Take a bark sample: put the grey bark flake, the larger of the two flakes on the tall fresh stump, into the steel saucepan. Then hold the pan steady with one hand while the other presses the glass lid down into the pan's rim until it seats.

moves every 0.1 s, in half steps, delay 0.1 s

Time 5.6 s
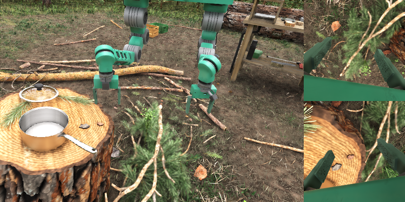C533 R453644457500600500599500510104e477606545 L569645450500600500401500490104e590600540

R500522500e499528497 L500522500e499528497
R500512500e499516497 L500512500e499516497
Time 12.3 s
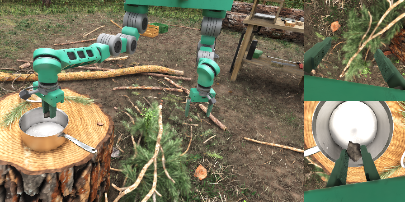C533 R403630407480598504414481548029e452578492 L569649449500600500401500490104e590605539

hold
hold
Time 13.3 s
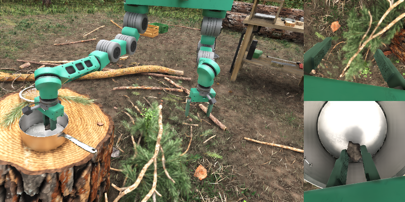C533 R399650409481598504414481547029e451587493 L569649450500600500401500490104e590605539

R494526501
hold
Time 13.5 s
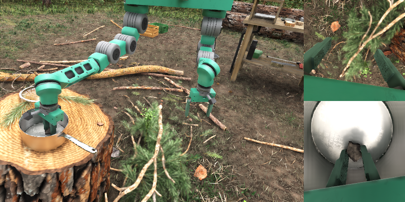C533 R398655409480598504414481547029e450588492 L569649449500600500401500490104e590605539

hold
R500500500
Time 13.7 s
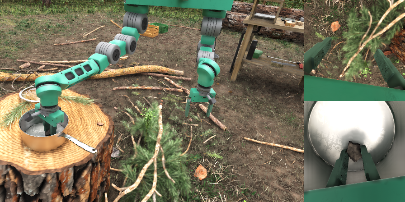C533 R398656409480598504414481547029e450589493 L569649449500600500401500490104e590605539

hold
R500500500500500500531 L508502491496504495460
L523508472489510488460
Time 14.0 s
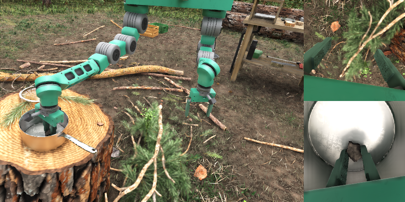C533 R398656409480598504414481547029e450589493 L569649449500600500401500490104e590605539

L540514447479520477460
L553516423472528467500
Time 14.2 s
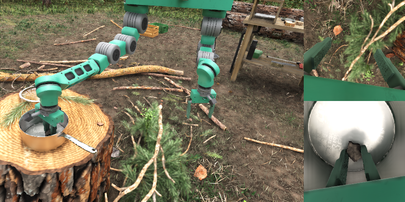C533 R398656409480598504414481547031e450589493 L572650446505600495400505494104e590606539

L561512404464536460500
L565508394460540455460
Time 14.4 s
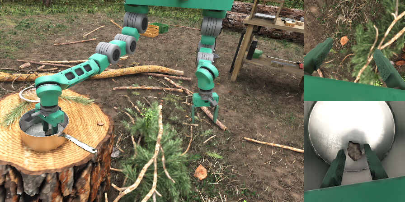C533 R398656409480598504414481547047e450589493 L578651438516597484401517504094e590607538

R504492501 L561504389459544454460
R509474501 L554498389458546455461
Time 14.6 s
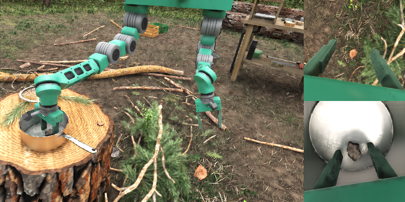C533 R398656409480598504414481547060e450589493 L584652427527591469407533514076e589610537

R514444497 L543492392458548458500e506524509
R515416495e508480498 L532486394458550458500e506512509
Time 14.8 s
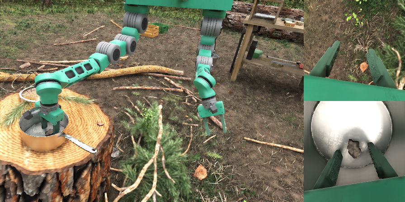C533 R399653409480598504414481547060e450589493 L589652416534581452416549523058e589613537

R520400494 L521482396457550460500
R526396493497500501500 L512484402459552461500
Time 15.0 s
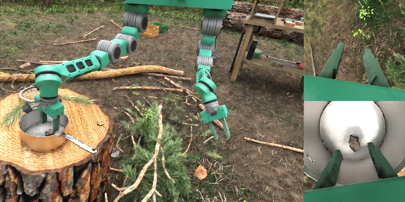C533 R401643409480598503414481547060e451586493 L592650405535568436428564529041e590614538

R544412488490494501500 L502482413459552464500
R568444480479488503500e535544528 L495482425462550467500e508516506
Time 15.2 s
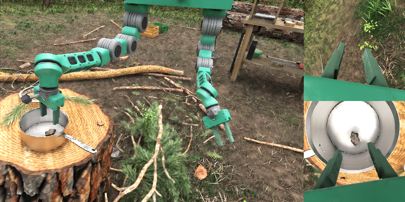C533 R402635408480598503414481547060e452584493 L593649398532558425439573530042e591616538

R588472476469482503500 L491484434465548470500
R599488474463478505500e531552530 L484486441465550470500e514518490
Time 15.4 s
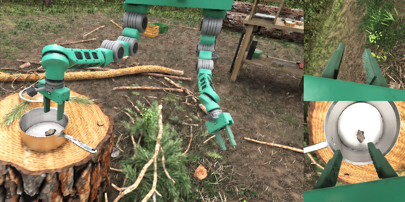C533 R408629406479598495412483545060e455587495 L592647390524544414453583530042e592618538

R600490472461478505500 L478484447465550472500
R578494477466482504500 L481488463473538480500
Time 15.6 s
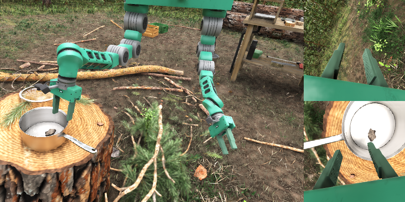C533 R421627403479595479409488539060e461594500 L590646383510529405471592525042e594619537

R549498487479488503500 L490488482483522489500
R525498490487492501500e510544507 L495498489490512493500e505452484
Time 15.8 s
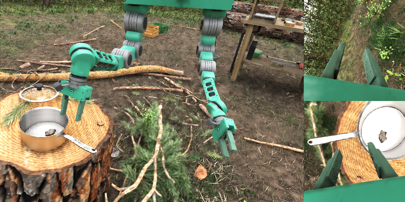C533 R428626401479592467407491535060e465600506 L589644379500521402479596520042e595619535

R521496490490494501500 L493498488492510494500
R523498491490496501500 L492496490493510496500
